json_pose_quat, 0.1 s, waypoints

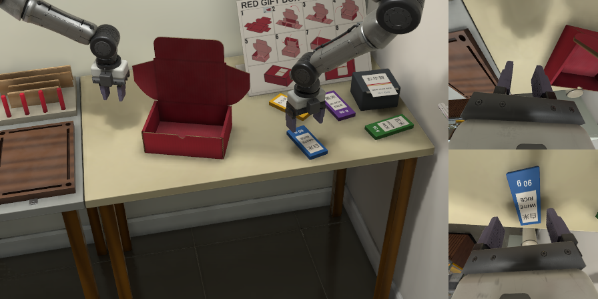R 124 -313 86, 0 0 -100, 56 -83 0, 78. L 129 238 141, 0 0 -100, -3 -100 0, 36. Base. Camera -1354 -324 1216, 76 13 -64, 14 -99 -3
{"right": {"position": [0.124, -0.313, 0.086], "rotation": [0.002, -0.957, -0.291, 0.000], "gripper": 0.078}, "left": {"position": [0.129, 0.238, 0.141], "rotation": [0.002, -1.000, 0.013, -0.001], "gripper": 0.036}, "base": [0.000, 0.000, 0.000]}

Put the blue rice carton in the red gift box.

{"right": {"position": [0.126, -0.322, 0.057], "rotation": [0.000, -0.957, -0.289, 0.000]}, "left": {"position": [0.130, 0.245, 0.142], "rotation": [0.001, -1.000, 0.014, 0.000]}}
